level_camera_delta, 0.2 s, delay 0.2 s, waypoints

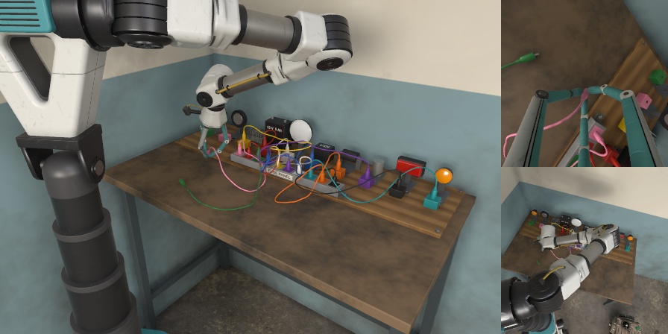R -149 553 1180, -19 93 31, 49 -19 85, 8, tips 0 -8 198, 12 7 199, -8 4 198. Base. Camera 608, -1 46 89, 100 1 0

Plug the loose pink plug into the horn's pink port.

R497490504500500500492t500508497i486491494m511496496 B500501500
